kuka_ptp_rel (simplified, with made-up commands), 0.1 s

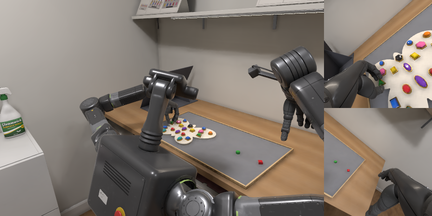R joints 150 60 -67 110 -81 112 -128, 436 -275 245, 0 0 -100, 100 0 0, 96, tips 15 -12 123, 21 106 124, 4 106 125, -13 107 122, -28 104 102. L joints 147 79 -107 114 83 -74 36, 537 370 40, 0 0 -100, -100 0 0, 19, tips 15 -29 125, 24 -62 125, 6 -64 125, -10 -41 63, -22 -39 57. Torso joints 70. Base. Camera -215 -515 561, 58 73 -36, 77 -63 -6

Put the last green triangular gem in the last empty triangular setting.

L: PTP_REL {A1 0.55, A2 0.72, A3 0.57, A4 0.23, A5 0.52, A6 -0.98, A7 -0.63}
L: GRIP(23.7)
L: SET_index({index_x 0.0, index_y 1.8, index_z 0.4})
L: SET_middle({middle_x 0.0, middle_y 2.1, middle_z -0.1})
L: SET_ring({ring_x 0.0, ring_y 0.6, ring_z 1.5})
L: SET_little({little_x -0.1, little_y 0.0, little_z 1.0})
